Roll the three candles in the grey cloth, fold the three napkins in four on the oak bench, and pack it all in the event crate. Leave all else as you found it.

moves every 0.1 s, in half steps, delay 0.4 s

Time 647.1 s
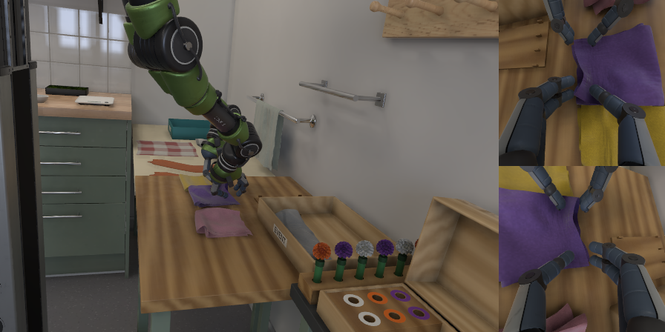C516 R498604533519574564590460520022t500480646i512519647m488519647e460500449 L491604555535580451406528479022t500520645i512481647m488481647e431507541

R450448480500502487500t500498500i500503500m500502500 L462456486516494491500t500503500i500496500m500497500
R437462478500502487500i500502500 L454468484516492495500
R426478476500502484500t500497500i500503500m500503500 L447482481516492500500t500504500i500496500m500496500
R421492478501502482500t500498500m500502500 L442494480516492504500
R415500477499504481500t500497500i500503500m500503500 L441502479516492509500t500504500i500496500m500495500
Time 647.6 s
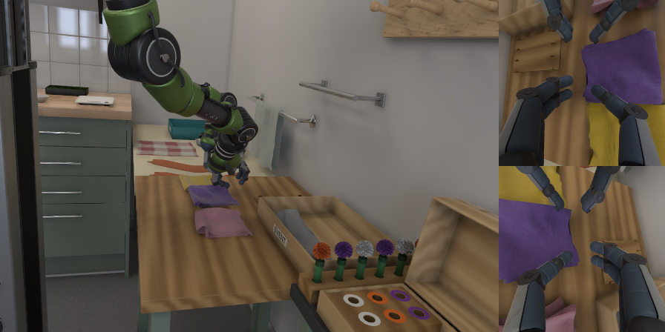C516 R497594532526572564586452519026t500478646i512521647m488521647e451507440 L491595555544580459410539480027t500523645i512478647m488478647e420511532

R412504478498506478500i500502500 L439506479515492510500t500503500m500497500
R412504478497506480500t500498500i500502500m500502500 L443508479514494512500t500503500i500497500m500497500
R414506479498506483500 L450508482512496511500
R422508481497504485500t500498500i500502500m500502500 L460510485509496512500t500502500i500498500m500498500
R427516484498504487500 L468512487506498510500
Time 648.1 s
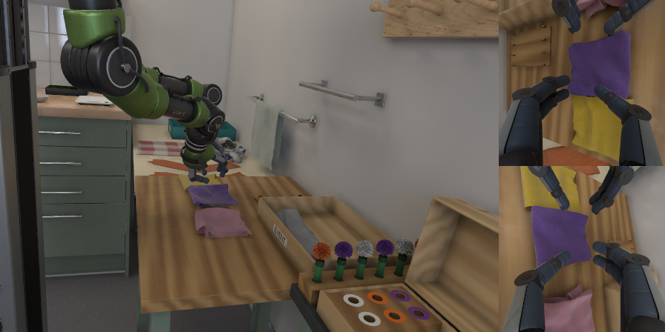C516 R481590527537569562579442518033t500474646i512525647m488524647e437512426 L479592551544585472411540479037t500528645i512473647m488473647e406513521

R436520488498504487500m500502500 L474514489503498511500
R443524492498504490500t500499500 L481516492502498510500
R454522496499504493500 L487514495
R466520495497502496500 L491512495502500505500
R479512498 L495508497500500504500
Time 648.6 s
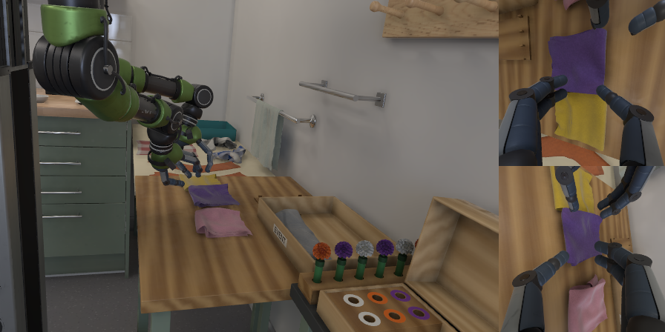C516 R464593523548565559572432516038t500472646i512527647m488527647e431513416 L469595548538591480408534479043t500531645i512471647m488471647e398512515

hold
hold
hold
hold
hold
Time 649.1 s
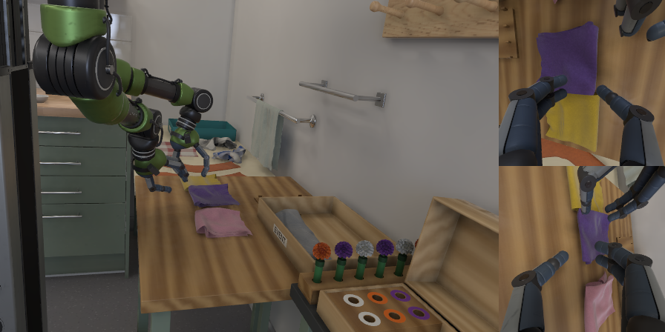C516 R456597523552564557569430515039t500471646i512527647m488528647e430513416 L467598547533593481407529479043t500531645i512470647m488470647e398512515

L496500498502500496500
L496504498501500494500i500501500m500501500
L493508496503500490500t500496499i500503499m500503499
L494512494503500486500t500497500i500503500m500503500
R498500499501500498500 L490516493504500484500t500495499i500504499m500504499
L491518495504500484500t500498500i500502500m500502500
L491518495t500496499i500503499m500503499
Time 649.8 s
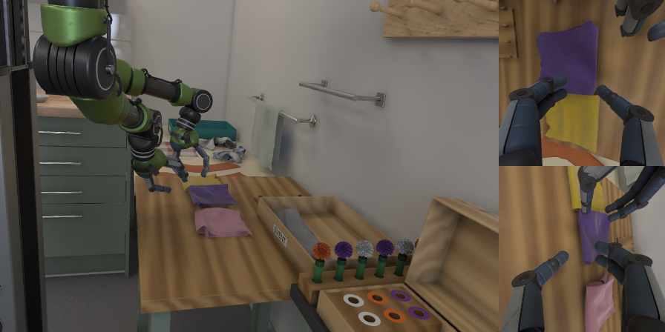C516 R456597523552564557569430516039t500471646i512527647m488528647e430513416 L467598547534592481407530479043t500531645i512470647m488470647e397512515

L495518497501500494500t500499501i500502501m500502501
L496518498502500496500t500497500i500503500m500503500
L498520499t500500501i500501501m500501501
L496518498
R499498497 L498516499
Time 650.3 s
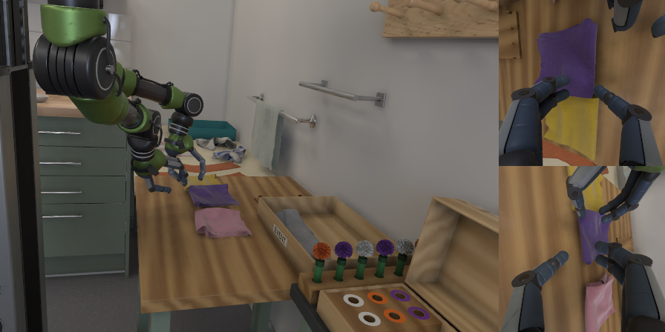C516 R456597523552563557569429515039t500471646i512527647m488528647e430513416 L466601547543589483411540480034t500526645i512474646m488474646e394512512

L498512499
L498508499
hold
hold
L499500497
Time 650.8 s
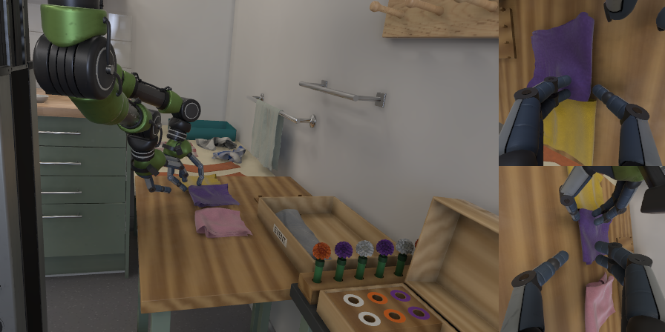C516 R456597523552563557569429515039t500471646i512527647m488528647e430513416 L465606546544588484411541480032t500525646i512476647m488476647e394512512

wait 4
L500502500t500499500i500501500m500501500
L500504500
Lt500495499i500504499m500504499
L501504498t500490497i500508498m500508498
Lt500487496i500512497m500511497
Lt500502501i500499500m500499500
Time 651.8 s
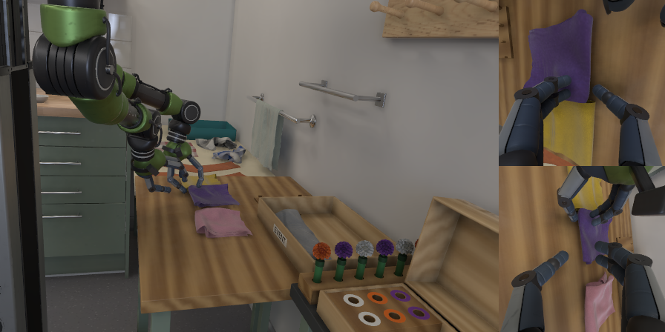C516 R456597523552563557569429515039t500471646i512527647m488528647e430513416 L465607546544588484411541480031t500525646i512476647m488476647e394512512

L500498500
Lt500507503i500495502m500496502
Lt500502501i500499501
L500500500t500499500
L501502498t500494498i500505498m500505498
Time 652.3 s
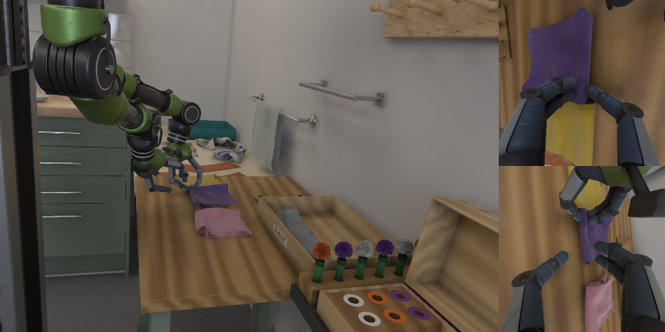C516 R456597523552563557569429515039t500471646i512527647m488528647e430513416 L466608546544588484411541480012t500514643i512485645m488485645e395512513

Lt500489496i500508497m500508497
L501502498t500485494i500512496m500512496
Lt500487495i500510497m500510497
L500500500t500493497
Lt500499501i500502500m500503500
